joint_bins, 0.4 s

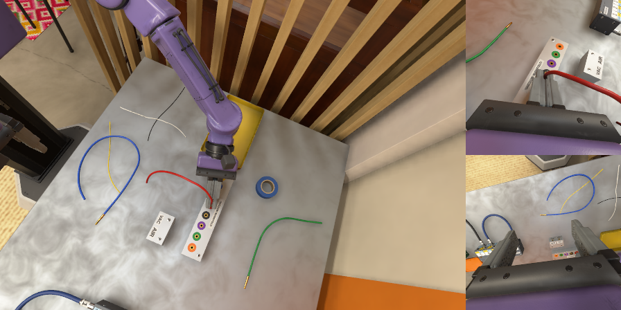R joints 143 40 60 115 98 100 -149, 406 -130 274, 0 0 -100, 0 100 0, 94. L joints 99 3 27 47 52 -49 91, 699 2 58, 26 -78 -57, -95 -32 1, 4. Torso joints 703. Camera 702 -126 683, -1 40 -92, 91 39 16

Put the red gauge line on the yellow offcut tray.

127 127 128 127 128 128 127 255 146 129 126 138 126 125 140 1 128
